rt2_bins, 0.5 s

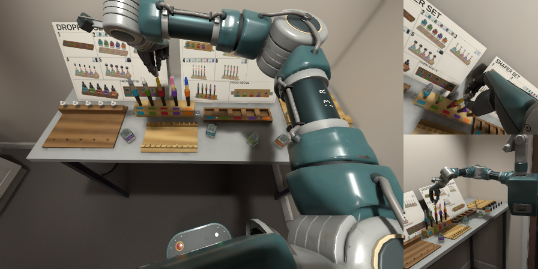R 613 14 215, 5 1 -100, 94 -35 4, 9, tips 15 36 123, 24 60 125, 6 60 124, -10 43 56, -22 42 51. Base. Camera 123 -19 533, 53 -14 -83, -25 -97 0

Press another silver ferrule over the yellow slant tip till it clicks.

0 128 128 96 128 127 128 255 128 128 128 128 128 128 128 128 128 128 128 128 128 128 128 128 128 128
